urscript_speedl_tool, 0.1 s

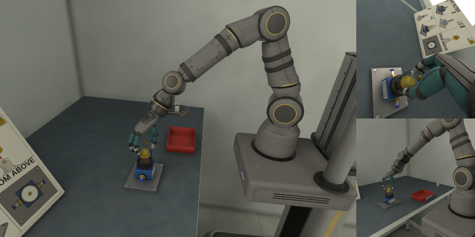R -80 408 582, 0 100 3, -83 2 -56, 38, tips 12 15 104, 17 65 105, 3 65 105. Base. Camera 1371, 2 46 89, 100 -5 0

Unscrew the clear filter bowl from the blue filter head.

speedl(in_tool([0.002, -0.003, 0.000, -0.01, 0.01, -1.97]), a=5)
rq_move(182)
set_thumb([0.000, 0.000, 0.000])
set_index([0.000, 0.000, 0.000])
set_middle([0.000, 0.000, 0.000])
set_base([0.000, 0.000, 0.00])
